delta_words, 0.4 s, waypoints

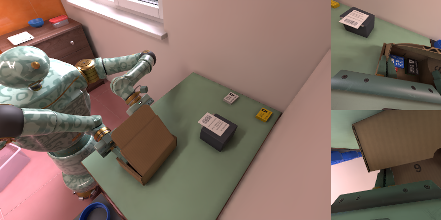R -180 590 279, 73 19 -66, 68 -5 73, 3. L -72 570 428, 65 58 -49, -58 -5 -81, 3. Base. Camera 686, -4 75 66, 100 6 0

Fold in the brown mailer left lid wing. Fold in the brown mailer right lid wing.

R right 1 down 1 away 2 tipnear 1 open 1 L left 1 down 1 near 2 tipaway 0 open 11 B500500500
